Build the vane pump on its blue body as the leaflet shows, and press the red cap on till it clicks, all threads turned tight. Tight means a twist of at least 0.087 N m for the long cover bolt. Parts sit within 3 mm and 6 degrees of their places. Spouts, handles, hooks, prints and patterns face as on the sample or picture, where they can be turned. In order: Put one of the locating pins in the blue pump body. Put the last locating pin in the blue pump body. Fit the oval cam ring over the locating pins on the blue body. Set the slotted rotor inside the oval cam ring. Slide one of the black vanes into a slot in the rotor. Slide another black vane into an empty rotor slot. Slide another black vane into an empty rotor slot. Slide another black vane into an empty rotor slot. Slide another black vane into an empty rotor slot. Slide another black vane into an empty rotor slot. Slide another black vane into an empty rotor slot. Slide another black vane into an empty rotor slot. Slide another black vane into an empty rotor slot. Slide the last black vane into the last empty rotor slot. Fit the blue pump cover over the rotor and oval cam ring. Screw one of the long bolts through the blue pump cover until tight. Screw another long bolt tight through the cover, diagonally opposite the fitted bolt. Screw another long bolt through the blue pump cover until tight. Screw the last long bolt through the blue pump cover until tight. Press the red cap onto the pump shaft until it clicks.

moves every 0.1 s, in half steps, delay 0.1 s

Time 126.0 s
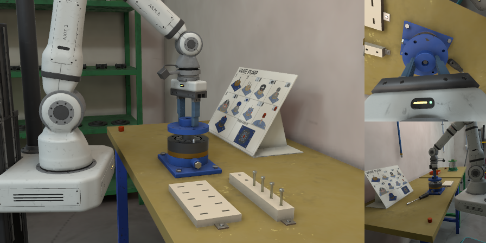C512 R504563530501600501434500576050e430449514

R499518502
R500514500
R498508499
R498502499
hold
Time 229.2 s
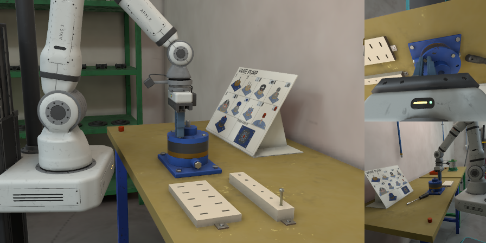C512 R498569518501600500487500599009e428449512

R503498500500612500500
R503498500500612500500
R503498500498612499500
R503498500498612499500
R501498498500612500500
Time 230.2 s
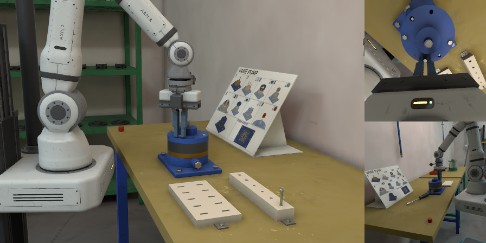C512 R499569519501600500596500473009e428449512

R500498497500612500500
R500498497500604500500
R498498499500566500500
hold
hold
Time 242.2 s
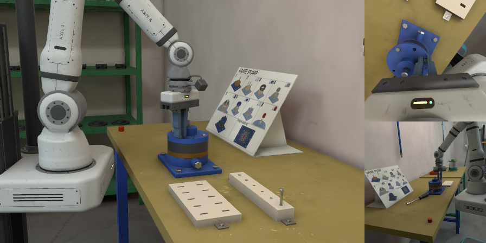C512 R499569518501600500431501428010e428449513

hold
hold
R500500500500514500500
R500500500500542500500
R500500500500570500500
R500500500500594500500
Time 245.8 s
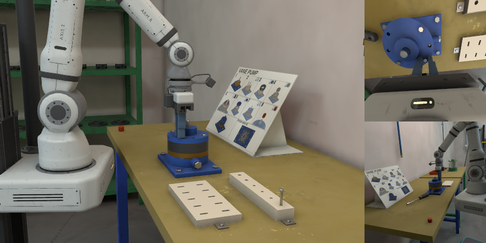C512 R499569518501600500528500404019e429449513

R500500500500496500500
R500500500500472500500
R500500500500444500500
R500500500500418500500
R500500500500398500500
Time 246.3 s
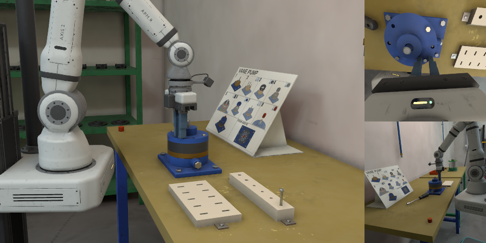C512 R499569518501600500554500416018e429449513

R498500499500390500500
R498500499500388500500
R500498500500388500500
R500500500500388500500
R500500500500388500500
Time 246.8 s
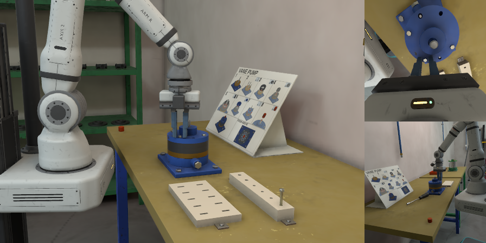C512 R499569518501600500600499502018e428449513

R500500500500388500500
R500500500500388500500
R500500500500388500500
R500500500500388500500
R500500500500388500500
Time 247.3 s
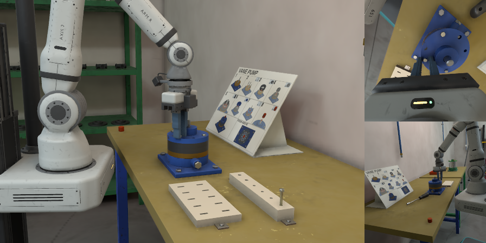C512 R499570518501600500549499587018e428449513

R500500500500388500500
R500498500500388500500
R500498500500388500500
R500500500500388500500
R500500500500388500500
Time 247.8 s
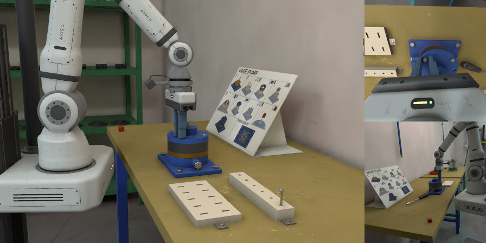C512 R499569518501600501450500586018e428449512

R500500500498388499500
R500500500498388499500
R500500500500388500500
R500500500500388500500
R500500500500390500500
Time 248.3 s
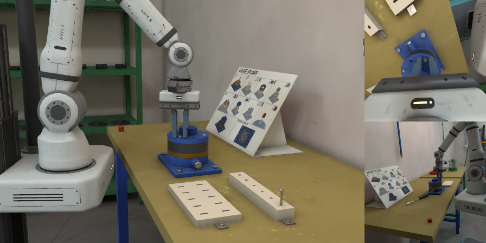C512 R499570518501600500401501511018e428449512

R500498500500388500500
R500500500500396500500
R500500500498434499500
hold
R500498500500496500500
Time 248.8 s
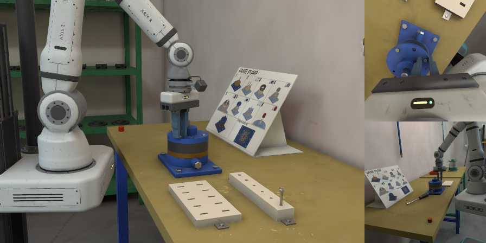C512 R499570518501600500431501428018e429449513

hold
hold
R500500500500502500482
hold
R500500500500500500500
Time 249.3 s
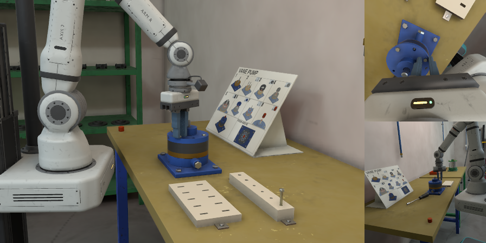C512 R499569518501600500431501428018e428449513

hold
R500500500
hold
R500500500500504500500
R500500500500526500500
R500500500500552500500
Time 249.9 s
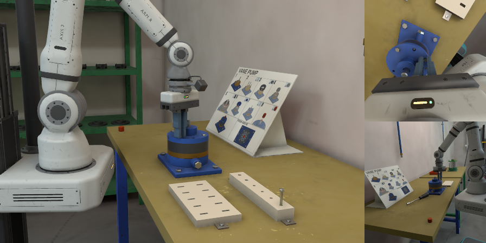C512 R499569518501600500430501429009e428449513

R500500500500578500500
R500500500500596500500
R500500500500604500500
R500500500500606500500
R500500500500606500500
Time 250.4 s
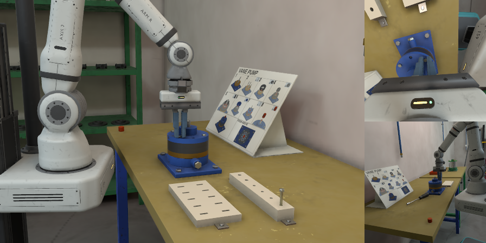C512 R498569518501600500400501494009e428449513

R500500500500606500500
R500500500500606500500
R500500500500606500500
R500500500500606500500
R500500500500606500500
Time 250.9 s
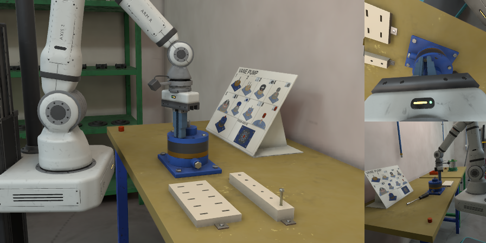C512 R498569518501600500439500580009e429449513

R500500500500604500500
R500500500500604500500
R501500498500606500500
R501500498500606500500
R501500498500606500500
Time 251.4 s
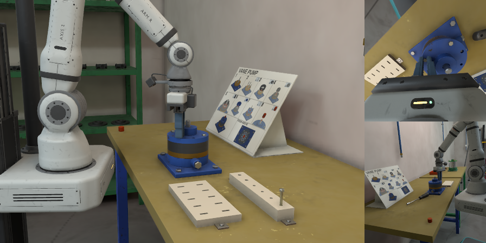C512 R498570518501600500532500595009e429449513

R501500498500606500500
R501500498500606500500
R501500498500606500500
R501498498500606500500
R501498498500606500500
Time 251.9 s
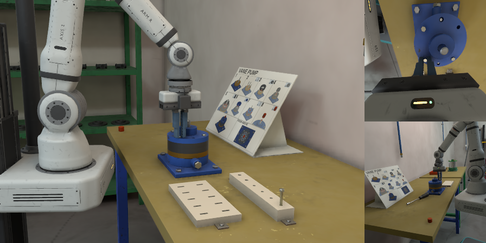C512 R498570518501600500597499526009e429449513

R501498498500606500500
R501498498500604500500
R501498498500604500500
R500498500498600499500
R500498500498564499500
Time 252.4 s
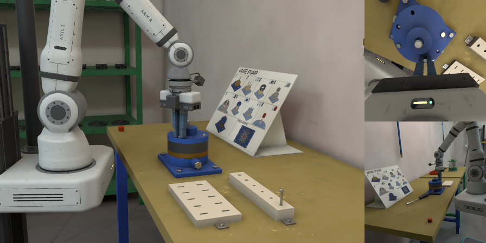C512 R498570518501600501576500435009e429449512

R500498500500526500500
hold
hold
R500498500500500500510
hold
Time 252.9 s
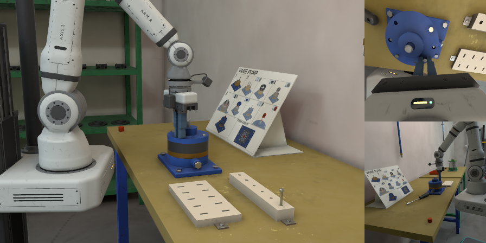C512 R499570518501600500554500416009e428449513

hold
hold
R500500500500496500500
R500500500500476500500
R500500500500452500500
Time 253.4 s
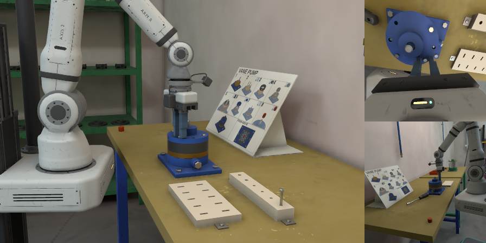C512 R499569518501600500555500417019e428449513

R500500500500426500500
R500500500500410500500
R500500500500402500500
R500500500500402500500
R500500500500402500500
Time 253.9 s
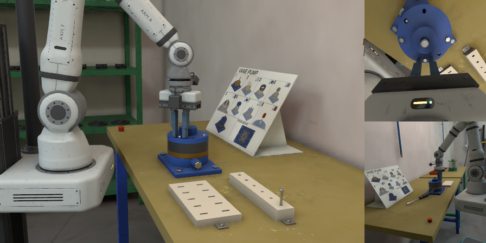C512 R499569518501600500596499470019e428449513

R498500499500400500500
R498500499500400500500
R500500500500402500500
R500500500500402500500
R500500500500400500500
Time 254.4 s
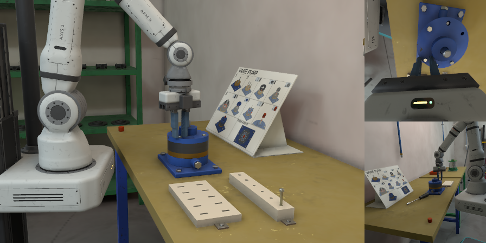C512 R498569518501600500582499558019e428449512

R500498500500400500500
R500500500500402500500
R500500500500402500500
R500496500498408499500
R501482498498442499500
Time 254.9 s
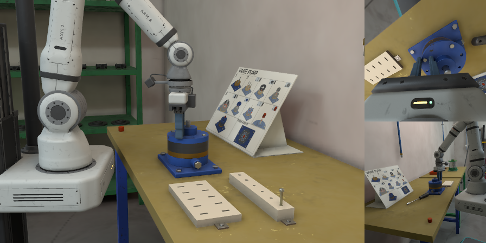C512 R498570518501600501503499600019e429449512

R502466497500476500500
R513452482500488500500
R525450466500486500500
R543470442499476502500
R556494425499468502500
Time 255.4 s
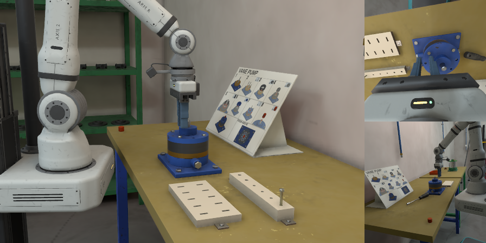C512 R501560515502600500472500596019e424449512

R564508413500464500500
R564512411500462500500
R564512411500460500500
R567514410498460499500
R567514410498460499500
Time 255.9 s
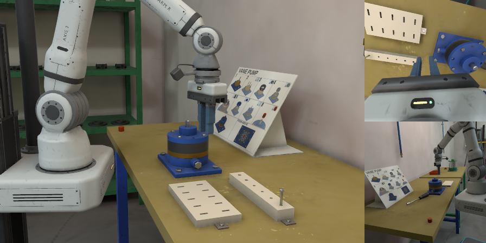C512 R518561492501600501442500581019e441451507

R567514410498462499500
R567514410498462499500
R567514410498460499500
R567512410498460499500
R565514409498462499500
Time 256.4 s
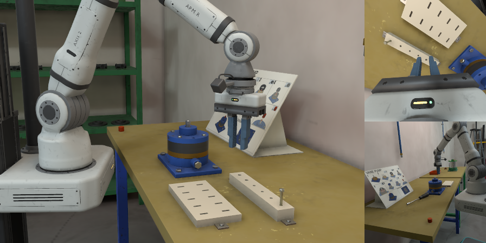C512 R534564470501600500419500558019e459459496

R564516411498462499500
R562522417500464500500
R549542434500472500500
R532560457498480499500
R516556479
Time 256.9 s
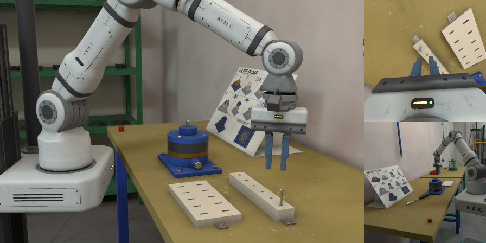C512 R552571446500600500403500525019e476473483

R505542494
R500522500
hold
hold
hold
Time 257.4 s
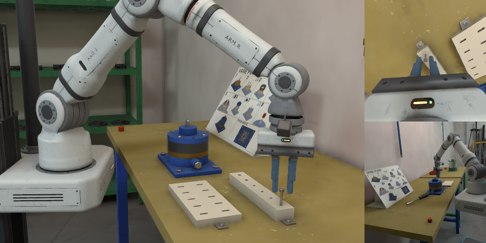C512 R554580443501600500402501521019e480477480

R500500500500498500481
hold
hold
hold
R499498502
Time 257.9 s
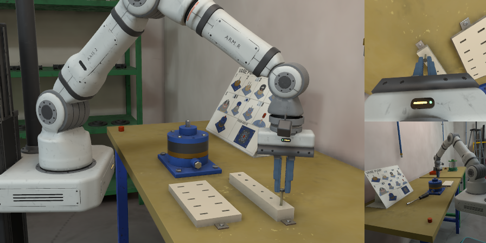C512 R554580443501600500402501520010e480477480

hold
hold
R500500500
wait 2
R500484500
R500466500
R498444506
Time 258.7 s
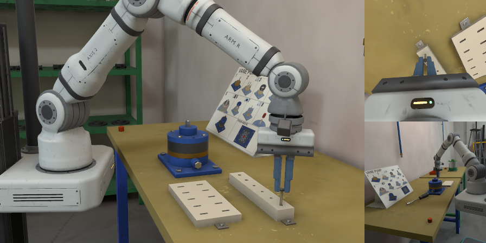C512 R554580443501600500402501520009e479477480

R492432517500496500500
R482434541500488500500
R470448567500480500500
R462464584500474500500
R458476593502472501500
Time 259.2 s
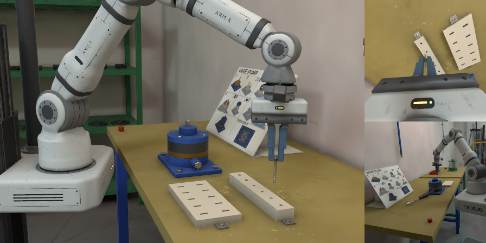C512 R550564452501600499401501512009e471468487

R457482595502470501500
R458482596502470501500
R458480596500470500500
R456480597500470500500
R456480597502472501500
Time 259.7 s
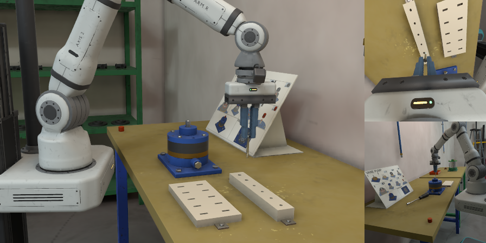C512 R540559475501600500401501487009e458458500

R458482596502472501500
R458482596502470501500
R458480596502470501500
R458480596500470500500
R458482596500470500500
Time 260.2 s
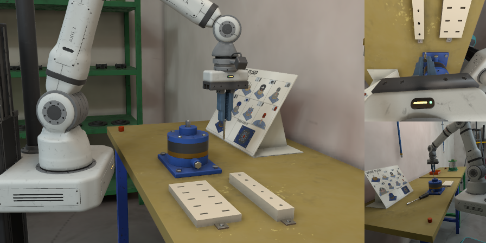C512 R527553503501600500409501458009e444452510

R458482596502472501500
R458482596502472501500
R460484595502472501500
R460488590503472500500
R469510572503478500500
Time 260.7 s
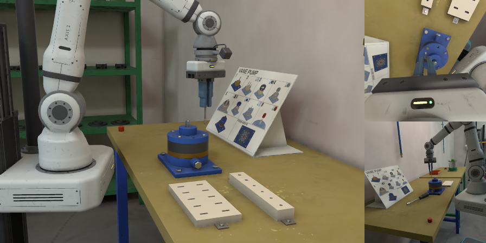C512 R516548529501600499424500435009e432450514

R478532553500484500500
R490540530
R496532512502496501500
R499518502
hold
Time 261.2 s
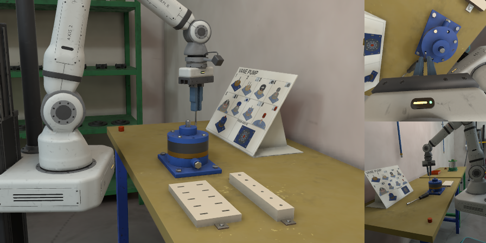C512 R510555542501600500433501426009e433450517

hold
hold
R500502500
R500506500
R500512500
R500520500
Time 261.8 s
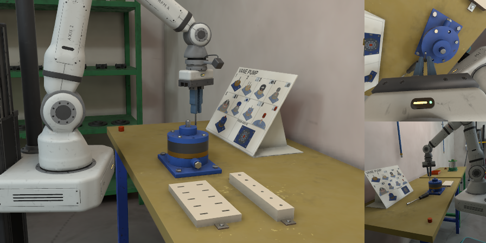C512 R510556542501600501433501426009e434450517

R500530500
R500536500
R500538500
R500536500
R500530500
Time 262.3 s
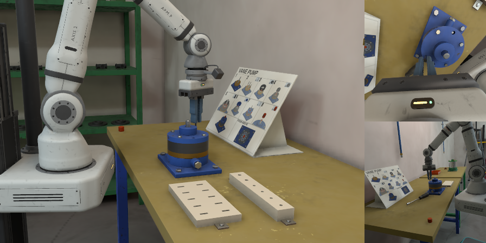C512 R510564542501600501433501426009e438451519

R500522500
R500510500
hold
hold
R502504501498528499500
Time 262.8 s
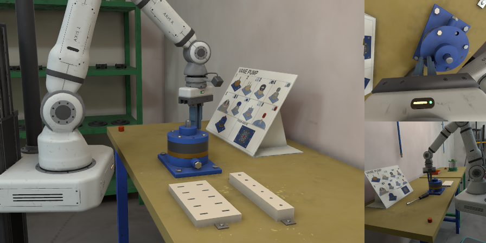C512 R510569542501600501433501426009e441452519

R502504501498556499500
R502504501501582498500
R502504501501598498500
R502504501500608500500
R502504501500610500500
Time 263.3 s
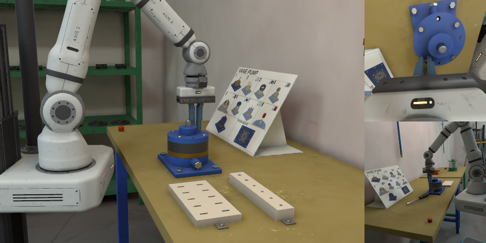C512 R510569542501600500402501481009e441452519

R502504501500610500500
R503504502500608500500
R503504502501608498500
R504504501501610498500
R504504501500610500500
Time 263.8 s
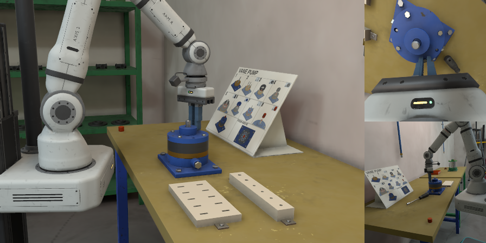C512 R510569542501600500431501573009e441452519

R504502501500608500500
R504502501501608498500
R504502501501610498500
R504502501501610498500
R504502501500610500500
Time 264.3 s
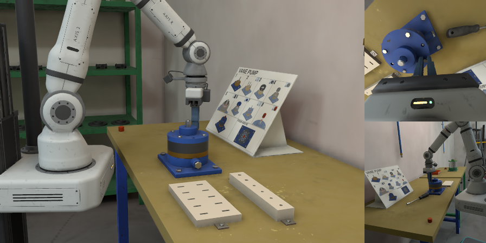C512 R510569542501600500514500599009e441452519

R504502498500610500500
R504502498500608497500
R504502498500608497500
R504502498500610500500
R504502498500610500500
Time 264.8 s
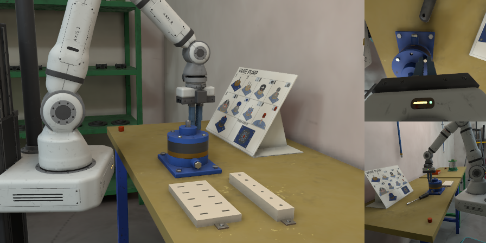C512 R510569542501600500595499532009e441452519

R504502498500608500500
R502502497498608499500
R501502498498610499500
R501502498500610500500
R501502498500602500500
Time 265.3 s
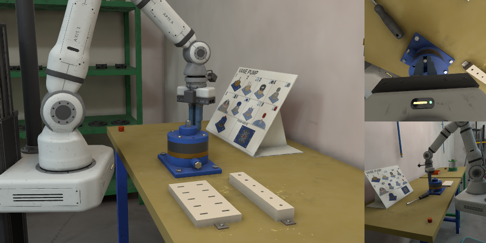C512 R510569542501600501578500438009e441452519

R501502498498564499500
R501502498500524500500
R501502498500506500500
hold
hold
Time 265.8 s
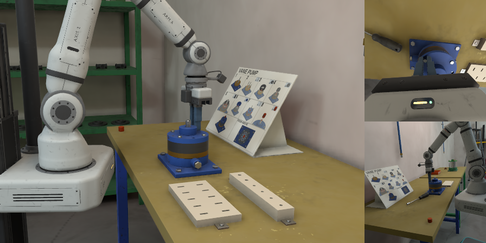C512 R510569542501600501549500413009e441452519

R500500500500500500510
R500498500500496500509
R500498500498472499500
R500498500498444499500
R500498500500418500500
R500498500500398500500
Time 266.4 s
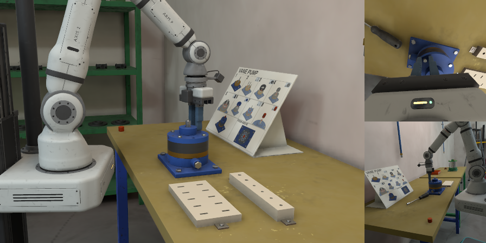C512 R510569542501600500566499425018e441452519

R500500500500390500500
R498500499500388500500
R500500500500388500500
R500500500500388500500
R500500500499388502500
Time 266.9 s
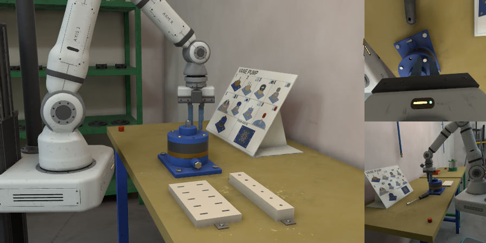C512 R510569542501600501599498514018e441452519

R500500500499388502500
R500500500500388500500
R500498500500388500500
R500498500500388500500
R500500500500388500500
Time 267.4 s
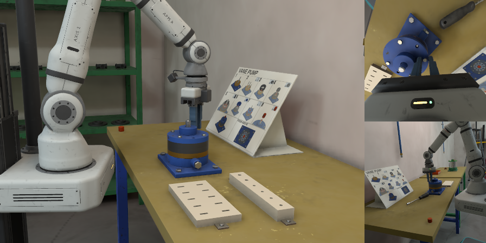C512 R510569542501600500538499592018e441452519

R500500500500388500500
R500500500500388500500
R500500500500388500500
R498500499500388500500
R498500499500388500500
